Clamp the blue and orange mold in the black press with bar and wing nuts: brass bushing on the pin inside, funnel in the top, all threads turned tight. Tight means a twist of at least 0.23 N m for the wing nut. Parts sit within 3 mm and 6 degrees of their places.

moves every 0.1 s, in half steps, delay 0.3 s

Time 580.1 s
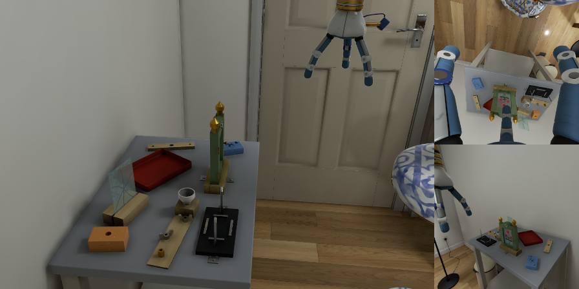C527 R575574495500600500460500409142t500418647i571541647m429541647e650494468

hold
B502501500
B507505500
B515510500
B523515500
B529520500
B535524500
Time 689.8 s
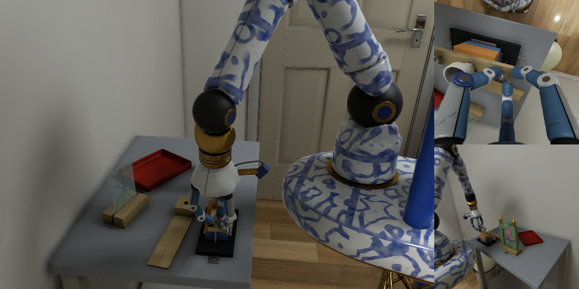C527 R499626418501599514465513407017t500481647i515509647m489508645e540506448

Rt500502499m505502499
R503502499t500502499
R503502499501496498500t500503499m505502499
R504502502500482496500m504503500
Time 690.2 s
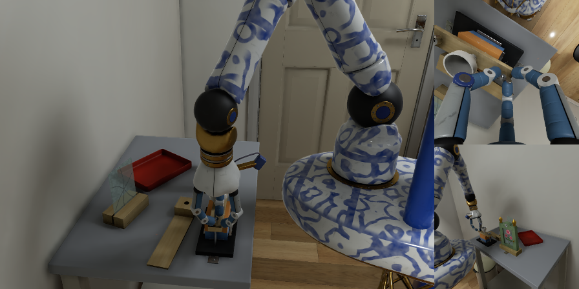C527 R500626418501599514487514402017t500482647i515509647m488508645e539506450

R503500503501466494500m503503500
R505500504501448492500
R505502504500434491500m503502500
R502502505499422488500t500503499
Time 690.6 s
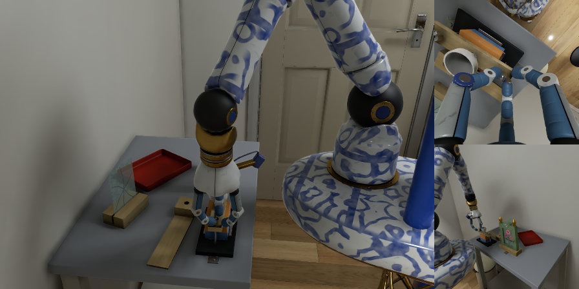C527 R500626418502599513495514401017t500482647i515509647m488508646e539506450

R501500507499412487500m503502500
R501500507499410487500
R499502506499410488500t500502498m502502500
R499502506500418489500m502502501e483512529
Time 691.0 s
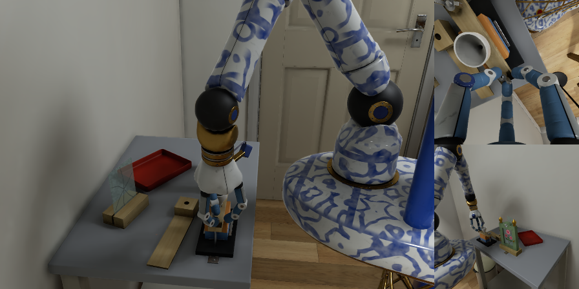C527 R500626419502599514544511411017t500483647i515509647m487509646e538507454

R498500505500430491500m501502501
R498500504499448493500t500502499
R499502502501462494500
R500502500502480496500t500500501m501501500
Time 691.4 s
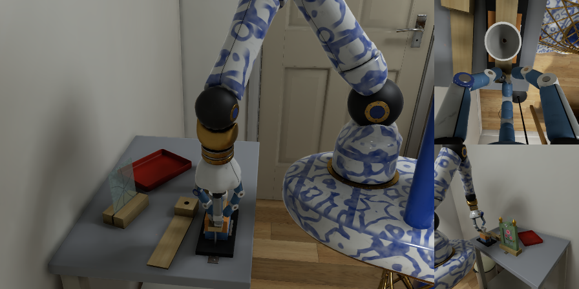C527 R500626420502599514588505452017t500484646i515509647m487509646e535508459

R500502500
Rt500499501
R500502500500500500500m500501500
hold
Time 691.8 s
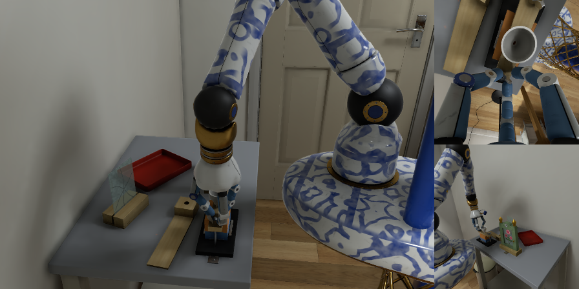C527 R500626421502599514596502473017t500485646i515509647m486509647e534510462

R500500500500504500500t500498501m500501500
R500498500500522504500
R500492500501540507500
R500478500500534504500
R501466503499522502500m499499500
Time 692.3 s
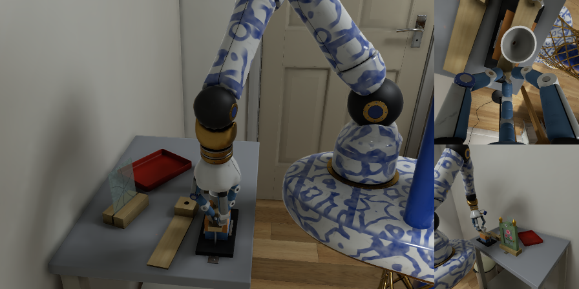C527 R500626421502599514596502471017t500484646i515509647m486509647e534510462

R500462509498536504500
R502466514499558508500
R503474517497582512500
R503482519495598511500
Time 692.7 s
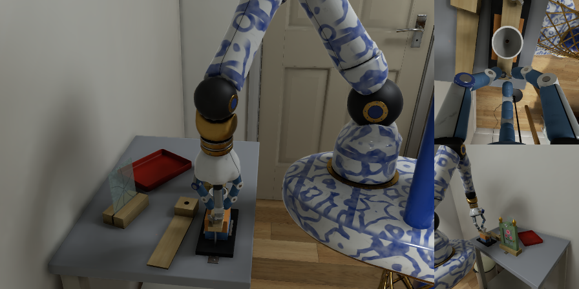C527 R500621421502599513587505450018t500483647i515509647m486509647e538507461

R501490522495606511500
R503494523495608511500
R503494523496608509500
R504494521494608508500
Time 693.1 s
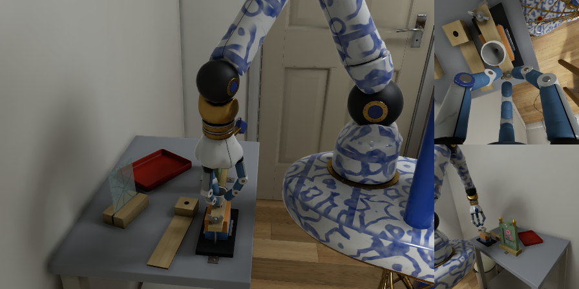C527 R500616424502599510541508409018t500483647i515509647m485509647e546502459

R503496523495608506500
R503496523495610506500
R503498523494608504500
R503498523494608504500
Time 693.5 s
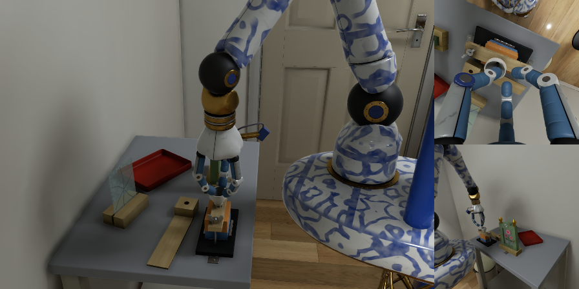C527 R501615429501600506464505407018t500483647i515509647m485509647e553499457

R503500523495608502500
R504500521496608500500
R504500521494608499500
R503500523494608499500
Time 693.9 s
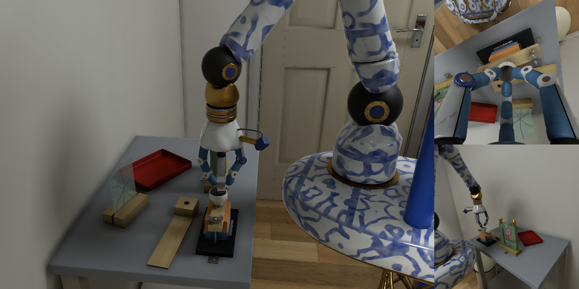C527 R502614434500600501409501459018t500483647i515509647m485509647e557497456

R503502523495608498500
R503504523495608496500
R503504523494610495500
R503504523494610495500
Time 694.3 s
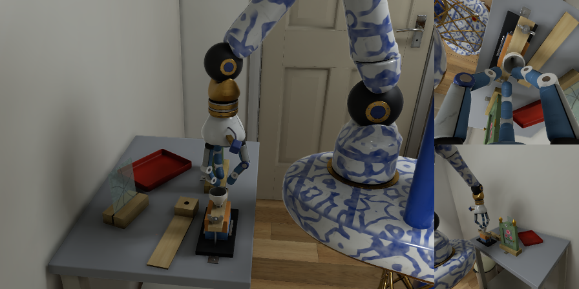C527 R502615438500600497406501535018t500483647i515509647m485509647e560497456

R504506521494608493500
R504510521492606492500
R504512521493606490500
R503514523493606490500
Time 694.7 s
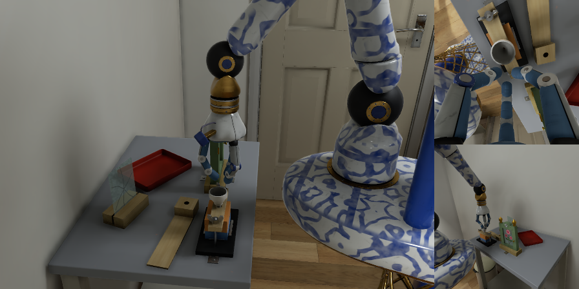C527 R503616443500600492459507591018t500483647i515509647m485509647e561496456

R502518521496594489500
R503518517495580491500
R503514512496558494500
R501510507497536497500
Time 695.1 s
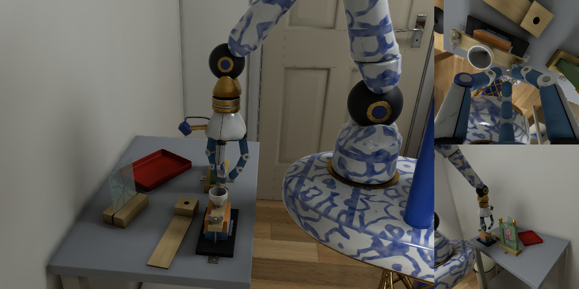C527 R503618447499599488533512594018t500483647i515509647m485509647e560497457

R500506504499518497500
R500502500
hold
hold
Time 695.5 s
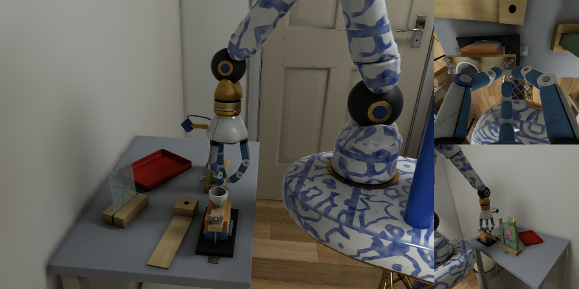C527 R504621449498599486566512575018t500483647i515509647m485509647e558497457

R500508500500496500500
R501516498500490500500
R501520498501480503500
R501518498502470505500
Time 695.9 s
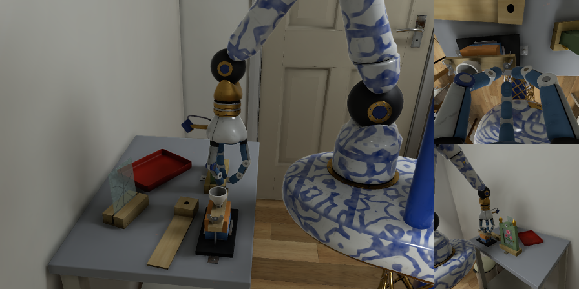C527 R504621449499599486566511574018t500483647i515509647m485509647e558497457

R502514501501460507500
R500510504499452506500
R500504504499450506500
R498502504501448507500
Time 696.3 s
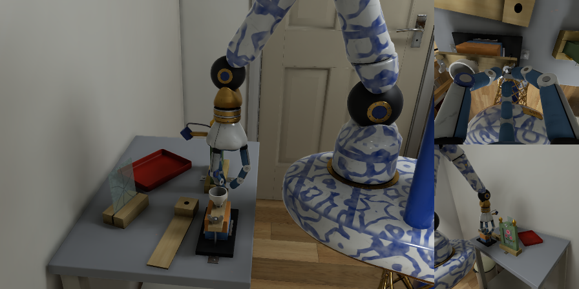C527 R504625449499599486553512584018t500483647i515509647m485509647e555498458

R498502504500444509500t500501499
R499502506500436509500t500502499i501498500
R499502506502428510500
R500502504502418510500t500505498i504497501e497504521
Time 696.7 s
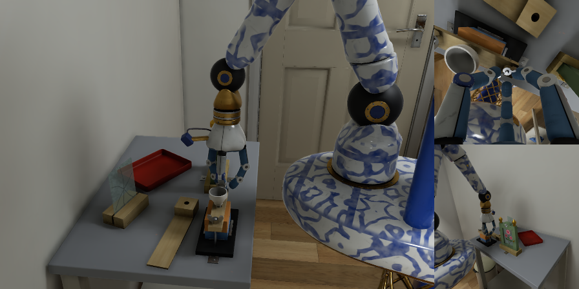C527 R504626450499599486518514597019t500481647i513511646m485509647e554499460

R499502506501404512500t500508497i505497501
R499502508501394513500t500510497i509493502
R497502507502390516500t500511496i510492502
R495502506502386516500t500512496i511491502
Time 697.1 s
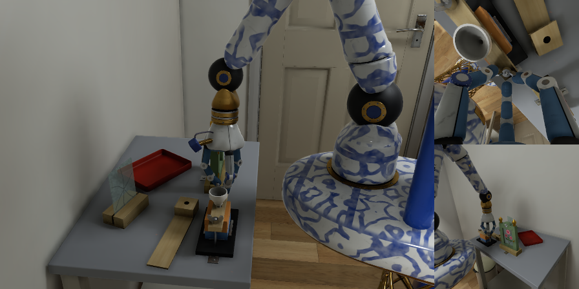C527 R502626450499599486465513593022t500477648i508514645m485509647e553499463

R492502503502386516500t500511496i508493501
R492502499502388516500i507492500
R491500496502388516500
R490500493502388516500i503494499
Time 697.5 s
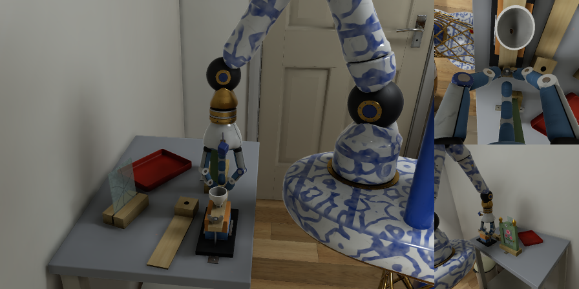C527 R502626451499599486409505540020t500482647i515511647m485509647e553500468

R492500492502388516500i501495499e495510535
R495498491502390516500t500502500i500496499
R497498492500402515500i499497499
R500498491501416512500t500500501
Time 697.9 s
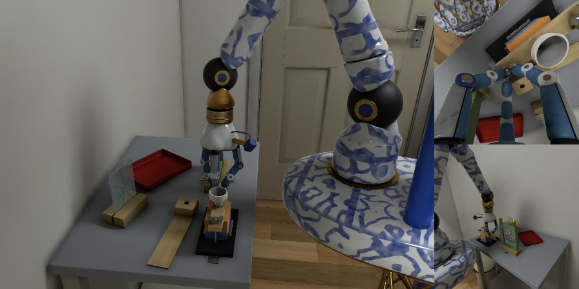C527 R500626451499599486407494463018t500487645i519506647m485509647e552502473

R501500494500436509500i498497499
R500500496499456506500t500499500i497498499
R502500496500476504500t500499500
Rt500498500i497499499
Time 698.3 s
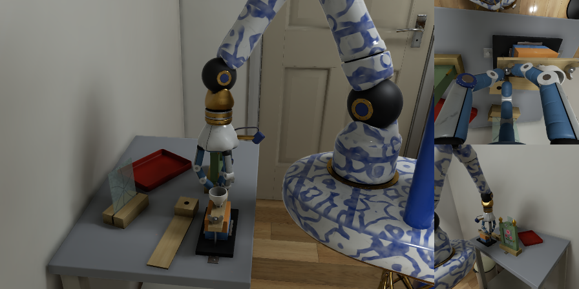C527 R499626449499599486451488414017t500487646i519506647m485509647e551504479

Ri496500498
Rt500499500
R500500500498502499500t500498500i496501499
R500496500499512497500i499502500
